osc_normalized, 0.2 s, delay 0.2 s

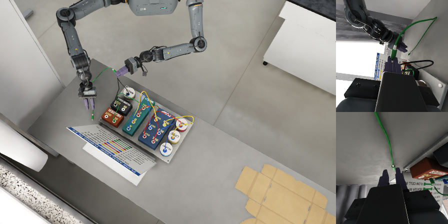R 678 -437 814, 54 -2 -84, 4 100 0, 22. L 524 -257 906, 53 -85 0, 1 1 -100, 4. Base. Camera 1413 -125 2249, -41 9 -91, 12 99 4

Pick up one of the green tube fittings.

[0.000, 0.000, 0.000, 0.000, 0.000, 0.000, 0.54, -0.009, 0.028, 0.000, 0.000, 0.000, 0.000, 1.00, 0.000, 0.000, 0.000]
